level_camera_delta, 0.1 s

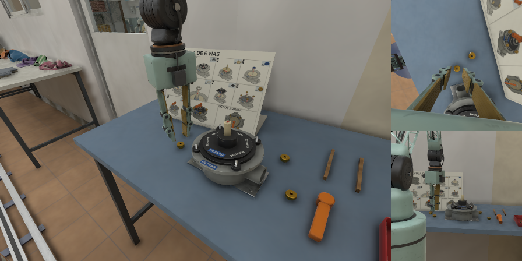R -76 336 523, 0 100 -1, 87 0 49, 39. Base. Camera 406, -3 54 84, 100 6 0

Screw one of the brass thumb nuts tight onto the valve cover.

R500505500501499500500 B500500500
